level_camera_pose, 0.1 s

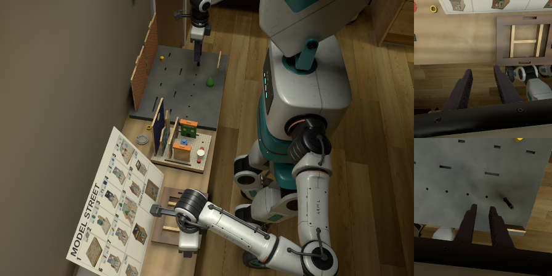R 27 1084 1176, 0 100 0, 15 0 99, 26. L 10 1049 365, 0 100 0, 3 0 100, 45. Base. Camera 1207, 5 82 57, 100 -6 0
R507771544500600500515500599026 L502762341500600500503500600045 B500500500

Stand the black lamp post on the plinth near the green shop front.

R508772556500600501515499599026 L503762341500600500503500600045
